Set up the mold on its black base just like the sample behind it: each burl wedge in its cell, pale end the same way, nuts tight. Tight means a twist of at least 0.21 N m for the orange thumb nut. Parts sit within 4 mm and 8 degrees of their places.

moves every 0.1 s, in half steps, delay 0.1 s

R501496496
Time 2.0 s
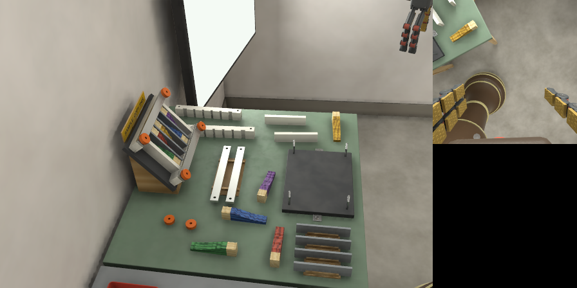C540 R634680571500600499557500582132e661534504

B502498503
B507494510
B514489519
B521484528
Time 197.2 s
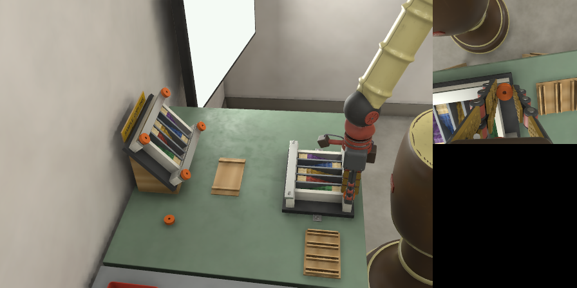C540 R569731467499600500453500412027e623574487

R502498501499614497500
R504498501500614500500
R504498501500614500500
R504496501498614499500
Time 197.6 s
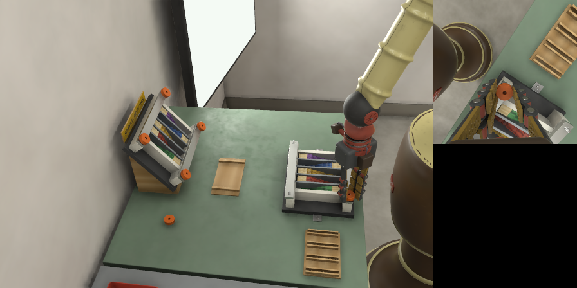C540 R568731468500600500403500475027e623574487

R504496501498616499500
R504496501498616499500
R504496501499614497500
R502496501499614497500
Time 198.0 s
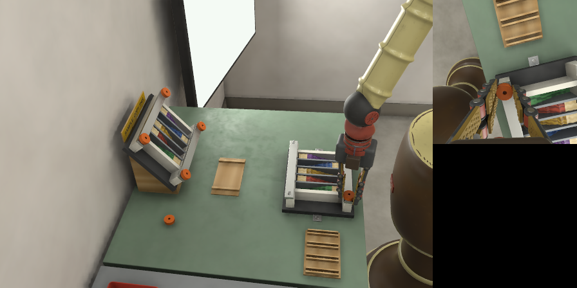C540 R568731468500600500417500555027e623574487

R502496501498614499500
R502496501498614499500
R502494501498614499500
R502494501498614499500
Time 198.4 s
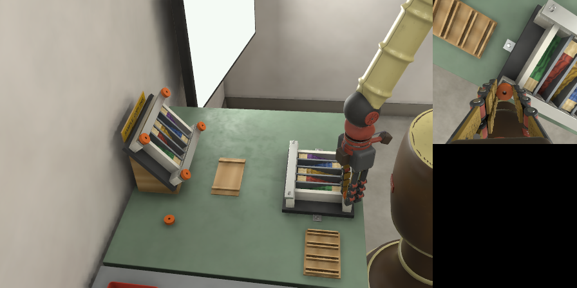C540 R569731468500600500484500599027e623574487

R502496501498616499500
R504496501498616499500
R502496501498614499500
R502496501498614499500
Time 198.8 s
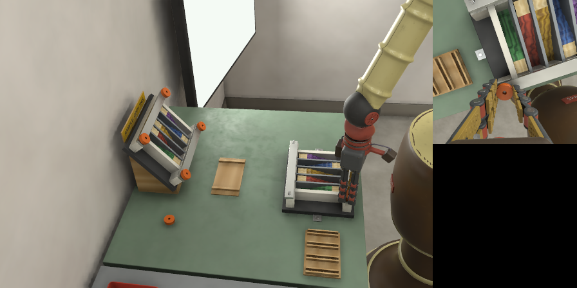C540 R569731468500600500563500578027e623574487

R502496501498614499500
R503496499497614501500
R503496499499614502500
R501496498500614500500
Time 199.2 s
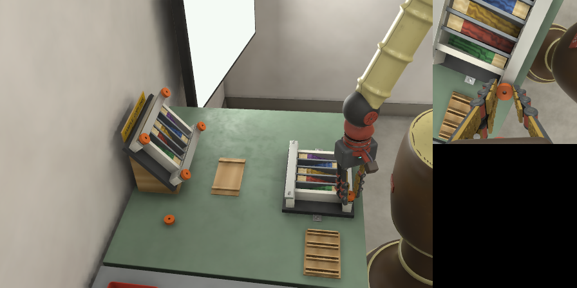C540 R570731468500600499600500506027e623574487

R500496500500614500500
R500496500498614499500
R500496500498608499514
R500496500500578500509
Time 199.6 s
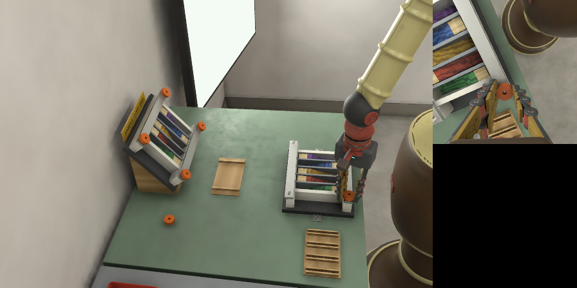C540 R569731467499600499572500431027e622574487

R502496501500544500500
hold
R503498503500504500500
hold
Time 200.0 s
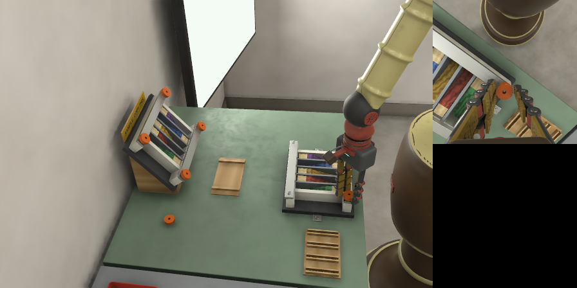C540 R569731467499600500549500413036e622574487

hold
R502496501
hold
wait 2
R504498501500454500500
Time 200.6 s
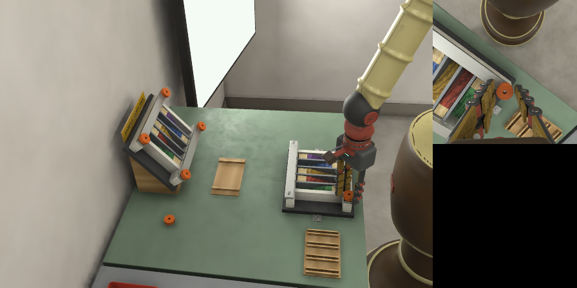C540 R569731467499600500549500413036e622574487

R504496501499408502500
R502496501499388502500
R501496503500386500500
R501498503500386500500
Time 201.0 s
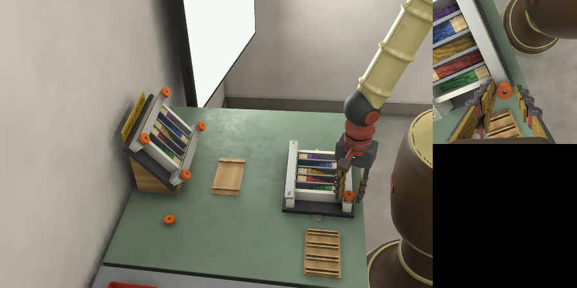C540 R570731467499600499595501468036e623573487

R502498501500386500500
R504498501500386500500
R502498501500386500500
R501498503499386502500
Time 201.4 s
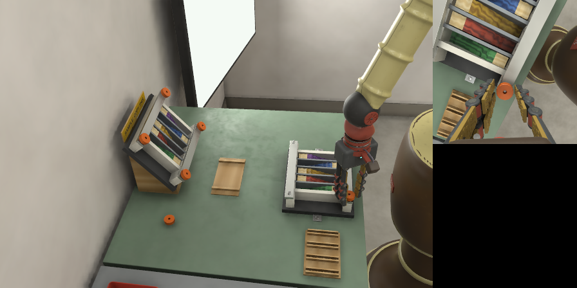C540 R570731468500600499587501549036e622574487

R501496503499386502500
R504496501500386500500
R502496501500386500500
R502496501500386500500
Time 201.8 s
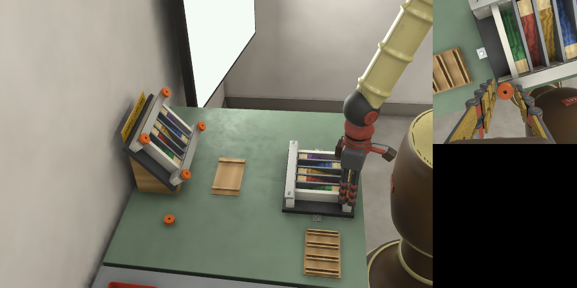C540 R569731468500600499533501594036e623574487

R501496503499386502500
R501496503499386502500
R504498501501386503500
R502498501502386501500
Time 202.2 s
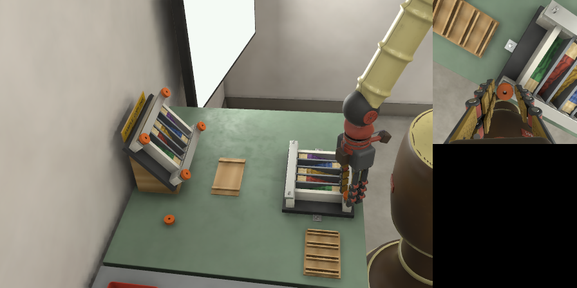C540 R569731468500600499444501583036e623574487

R502498501500386500500
R500496500500386500500
R502496501499386502500
R504496501499386502500
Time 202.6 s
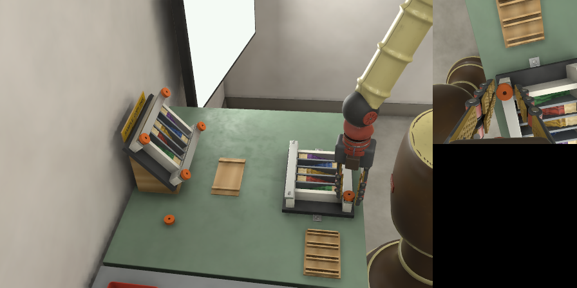C540 R568731468501600500401501514036e623574487

R503498503499386502500
R503498503499386502500
R503498503502386501500
R504496501502386501500
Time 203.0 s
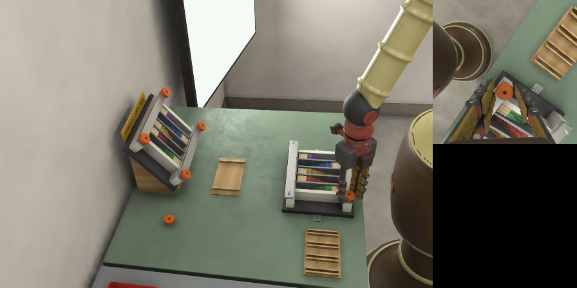C540 R569731468500600500423500436036e623574487

R502496501499386502500
R502496501499386502500
R501498503500392500488
R502498501500422500500
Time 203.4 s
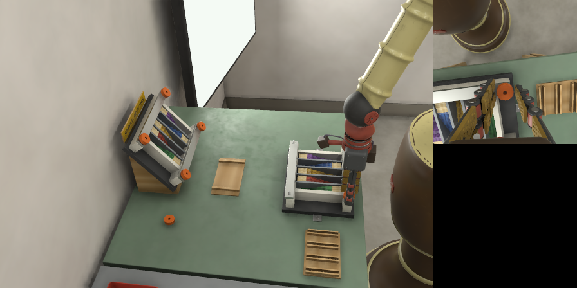C540 R569731467499600500494500400036e623574487

R502496501500456500500
R504496501499482502500
hold
R503498503500500500500
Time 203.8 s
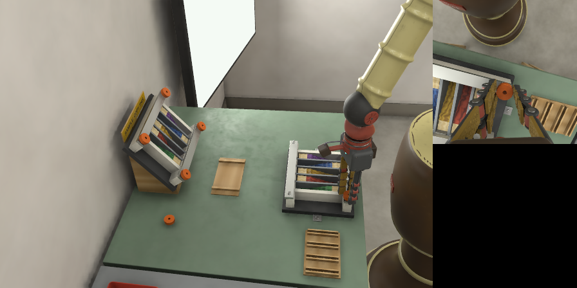C540 R569731467499600500514500401028e623574487

R503498503500500500494
hold
hold
R503498503501548498500
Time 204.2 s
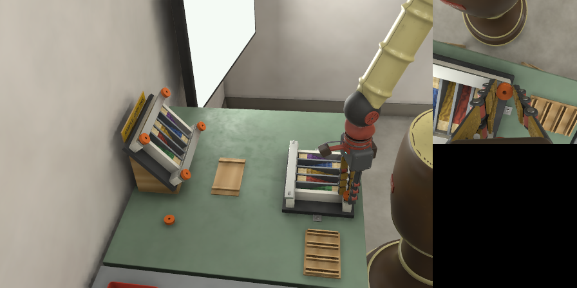C540 R569731467499600500514500401027e623574487

R501498503501594498500
R501498503501614498500
R503498503500614500500
R504498501500616500500
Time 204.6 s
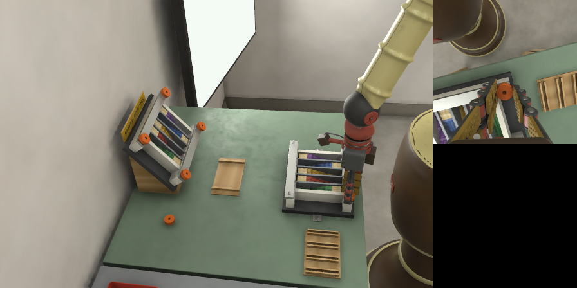C540 R569731467499600500444500417027e623574487

R504498501498616499500
R504498501498616499500
R503498503499616497500
R503498503501614498500
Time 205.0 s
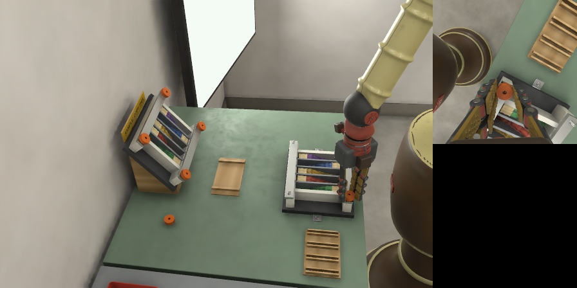C540 R568731468500600500401500486027e623574487

R503496503501614498500
R504496501499614497500
R504496501498614499500
R504496501498614499500
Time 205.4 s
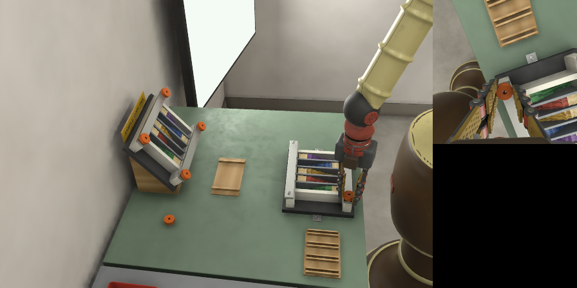C540 R569731468500600500423500564027e623574487

R504496501498616499500
R503496503499616497500
R503496503498614499500
R503498503498614499500
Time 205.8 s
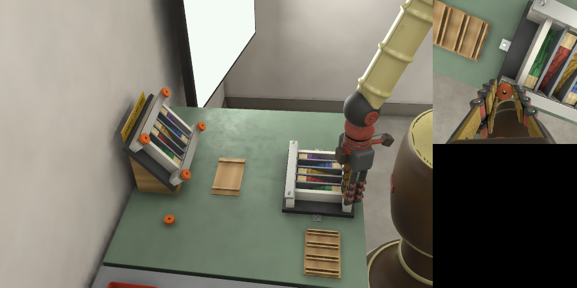C540 R569732469500600499495501600027e623574487

R503498503498614499500
R502498501498616499500
R501498503498616499500
R501498503498614499500
